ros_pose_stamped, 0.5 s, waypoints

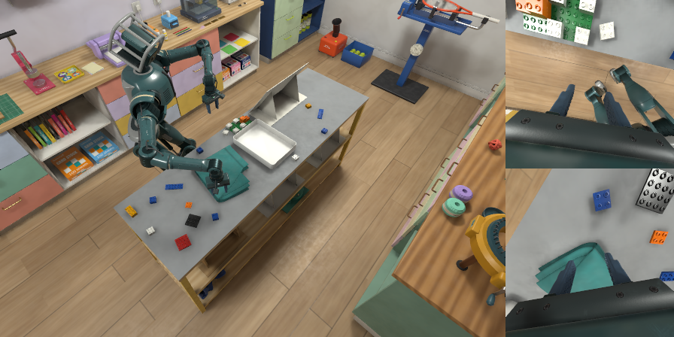R 372 -611 891, 1 0 -100, -99 -12 -1, 54. L 374 -17 928, 1 -1 -100, -78 -63 0, 54. Base. Camera 427 -1406 2114, 9 60 -80, 99 -14 1
right_pose: {position: {x: 0.3724, y: -0.6111, z: 0.8908}, orientation: {x: -0.748, y: 0.664, z: -0.002, w: 0.005}}
right_gripper: {position: 0.0544}
left_pose: {position: {x: 0.3739, y: -0.0169, z: 0.9279}, orientation: {x: 0.902, y: -0.432, z: 0.005, w: 0.002}}
left_gripper: {position: 0.0544}
base: {forward: 0.0000, left: 0.0000, turn_left: 0.000}

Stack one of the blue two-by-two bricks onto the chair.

right_pose: {position: {x: 0.3382, y: -0.7129, z: 0.8572}, orientation: {x: -0.744, y: 0.668, z: -0.007, w: 0.002}}
left_pose: {position: {x: 0.3088, y: -0.0114, z: 0.9093}, orientation: {x: 0.902, y: -0.431, z: 0.000, w: 0.002}}
